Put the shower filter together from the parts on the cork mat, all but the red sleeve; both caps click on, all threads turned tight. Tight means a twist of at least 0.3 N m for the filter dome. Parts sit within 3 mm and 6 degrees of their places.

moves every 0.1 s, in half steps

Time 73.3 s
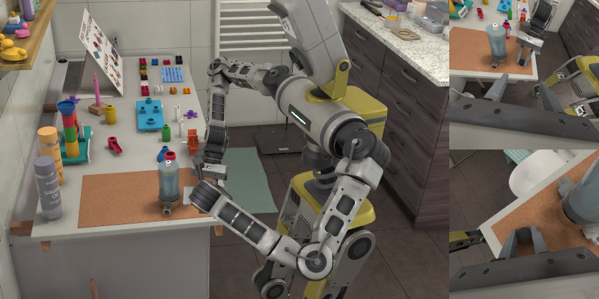C530 R490749590486582444403500525028e502675687 L493710547499558582600500501064e555707480

hold
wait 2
R500478500500502500490
R500454496
R495432484500506500500
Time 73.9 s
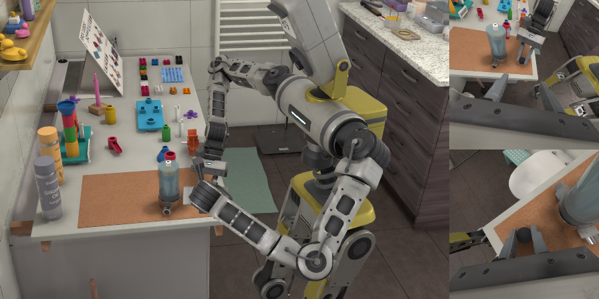C530 R490744590485582445403500526028e503673688 L493710547499558582600500501064e555707480

R489416472500510500500
R485406465500514500500
R479404464500516500500
R470408467500516500500
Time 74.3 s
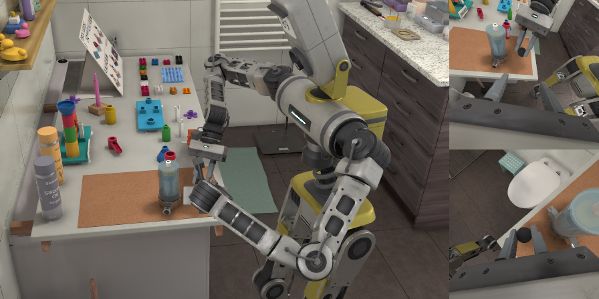C530 R486724583480582446407500535028e498671684 L493710547499558582600500501064e555707480

R459412469500516500500e461478465
R439424482500518500500e471474473
R423438499500518500500e487478491
R420462527500518500500e510482515
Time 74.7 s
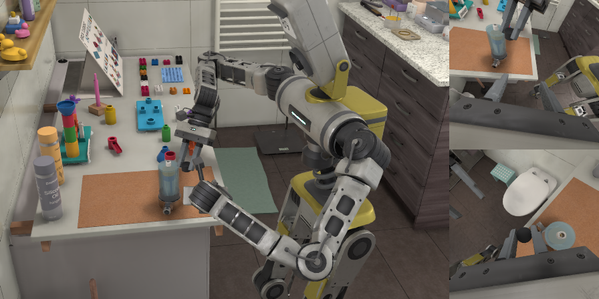C530 R474707579473582450412500547028e492666679 L493709547499558582600500501064e555707480

R425484553500518500500
R446498556500514500500
R467504545498508501500
R485506524
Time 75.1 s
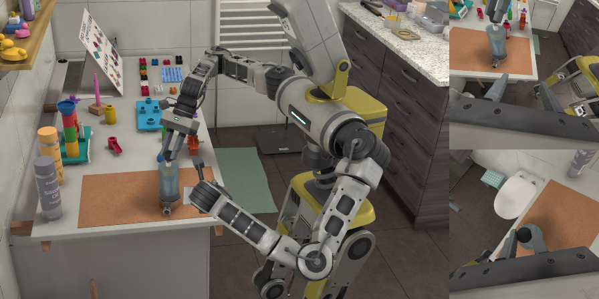C530 R462705590468582452417501556028e498664685 L493710547499558582600500501064e555707480

R495504508500502500500
hold
hold
R502508499501500502500
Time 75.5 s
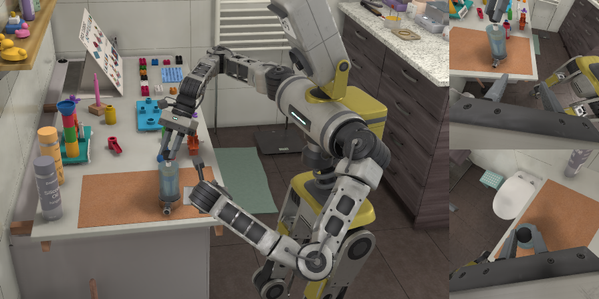C530 R461706591468582452418501557028e499664686 L493710547499558582600500501064e555707480

R503516498
R503516498
R500514500
R500512500
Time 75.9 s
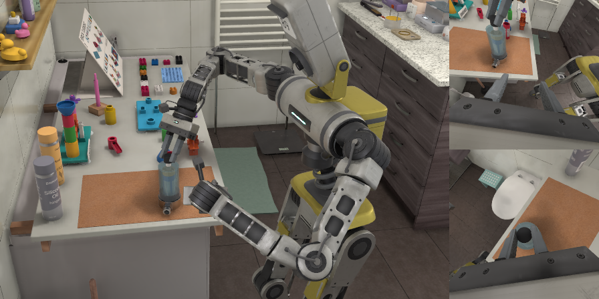C530 R461709591467582453418500557028e499665686 L493710547499558582600500501064e555707480

R500510500
R500506500
hold
hold
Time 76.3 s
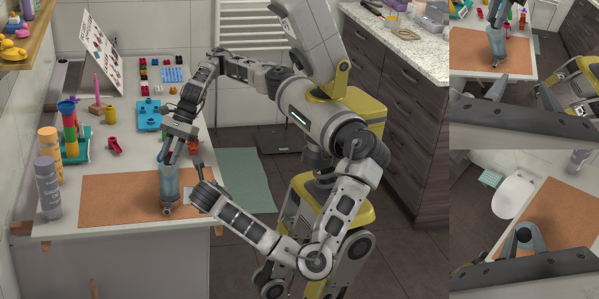C530 R461710591467582453418500557028e499665686 L493710547499558582600500501064e555707480

R501510502502500499500
R503520501503500498500
R504526502
R505530504502500496500
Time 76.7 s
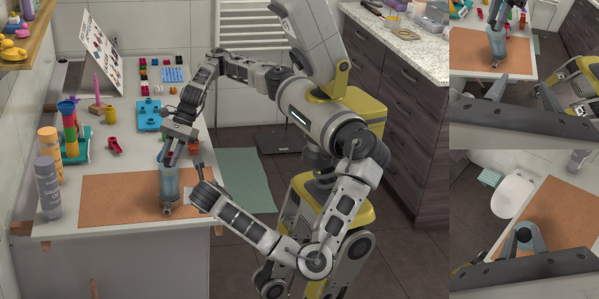C530 R461712591467582453418499557028e499666686 L493709547499558582600500501064e555707480

R506538506506500494500
R509548506507500493500
R509550506
hold
hold
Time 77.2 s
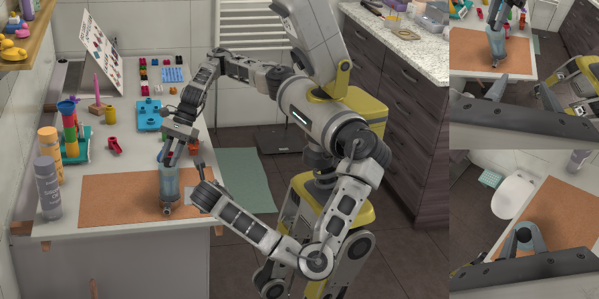C530 R461712591467582453418500557028e499666686 L493710547499558582600501501064e555707480

hold
R506538506506500494500
R505526504
R504516502505500497500
R503508501502500499500
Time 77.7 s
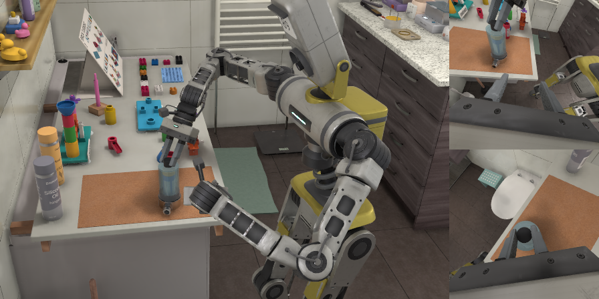C530 R461712591467582453418500557028e499666686 L493710547499558582600500501064e555707480

R503504501
R501502502503498501526
hold
hold
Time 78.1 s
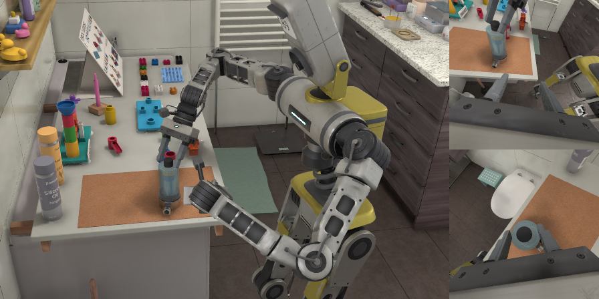C530 R462712591467582453417499556054e499666686 L493709547499558582600500501064e555707480

hold
R500496500
R506482506
R511462514500500500506
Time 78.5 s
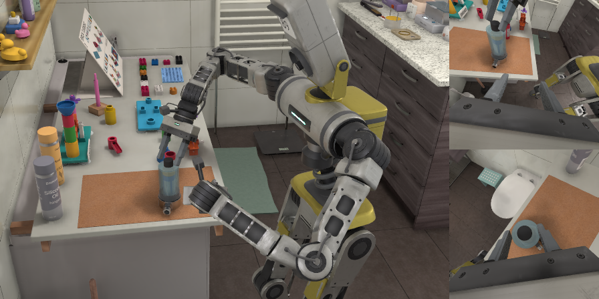C530 R462710592467582453417499556054e500666686 L492709547499558582600500501064e555707480

R518440524
R522422534500502500507
R525414536
R524418534500500500503
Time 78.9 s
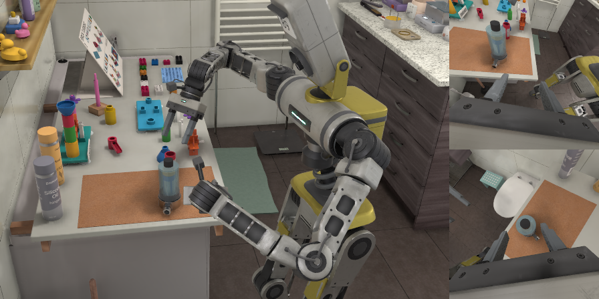C530 R467692599467582453418499557070e506661691 L493709547499558582600500501064e555707480

R520436528
R512456519
R505478508
hold
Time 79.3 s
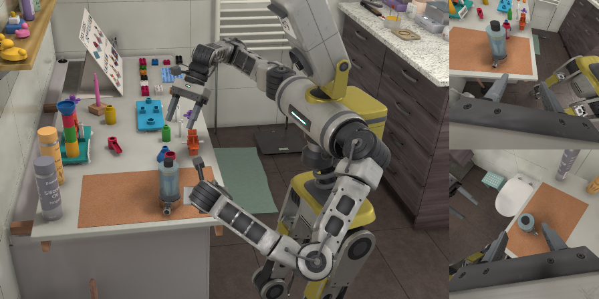C530 R470684602467582453418499557070e510659694 L493709547499558582600500501064e555707480

hold
hold
hold
hold
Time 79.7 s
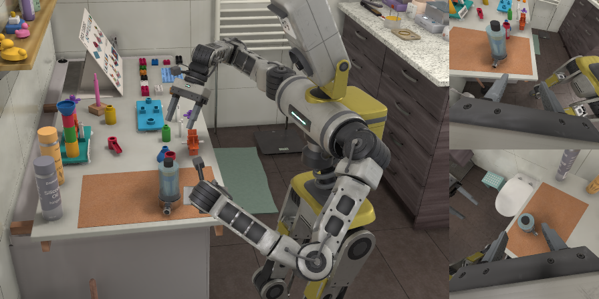C530 R470684602467582453418499557070e510659694 L493709547499558582600500501064e555707480

hold
hold
hold
hold
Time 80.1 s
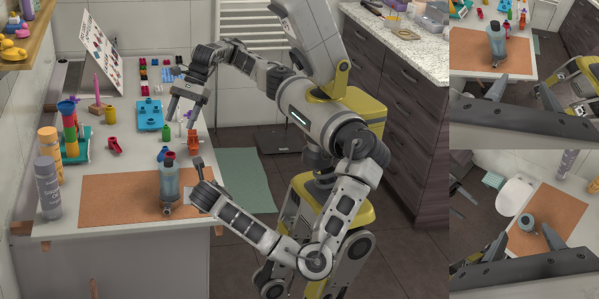C530 R470684602467582453418499557070e510659694 L493709547499558582600500501064e555707480

done
